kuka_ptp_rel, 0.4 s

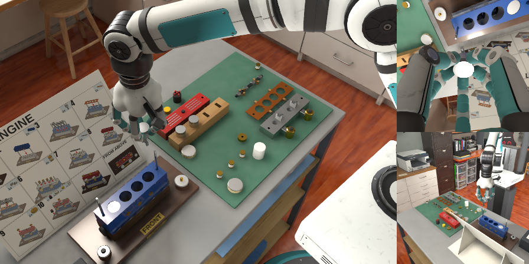R joints -33 26 89 -1 65 9, 542 315 273, 1 -1 -100, 91 41 0, 25, tips 0 -20 146, 20 -6 146, 12 17 147, -12 17 147, -19 -6 147. Torso joints 757. Base. Camera 43 588 951, 47 -41 -78, -65 -76 1

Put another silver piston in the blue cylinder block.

PTP_REL {A1 -7.41, A2 8.31, A3 -3.98, A4 0.13, A5 -4.32, A6 7.15}
GRIP(9.9)
